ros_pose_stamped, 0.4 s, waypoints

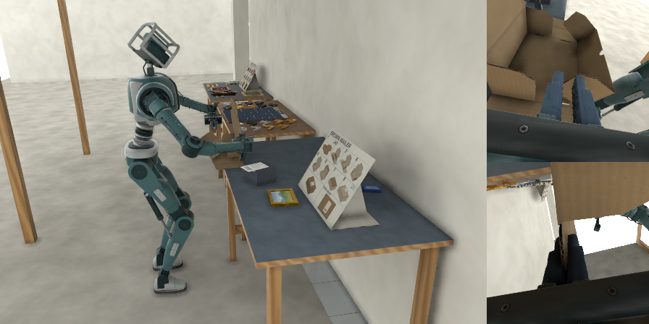R 485 -101 930, 1 100 -8, -100 0 -9, 3. L 367 174 929, -3 -96 -28, -100 3 0, 13. Base. Camera 172 -2210 1567, 14 93 -34, 99 -16 -2
right_pose: {position: {x: 0.4852, y: -0.1006, z: 0.9298}, orientation: {x: -0.541, y: 0.499, z: 0.455, w: 0.502}}
right_gripper: {position: 0.0025}
left_pose: {position: {x: 0.3668, y: 0.1738, z: 0.9286}, orientation: {x: 0.557, y: -0.576, z: 0.417, w: 0.430}}
left_gripper: {position: 0.0125}
base: {forward: 0.0000, left: 0.0000, turn_left: 0.000}

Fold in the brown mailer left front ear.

right_pose: {position: {x: 0.4855, y: -0.1004, z: 0.9293}, orientation: {x: -0.542, y: 0.499, z: 0.452, w: 0.502}}
right_gripper: {position: 0.0000}
left_pose: {position: {x: 0.3657, y: 0.1164, z: 0.9342}, orientation: {x: 0.522, y: -0.542, z: 0.459, w: 0.472}}
base: {forward: 0.0001, left: 0.0000, turn_left: 0.000}
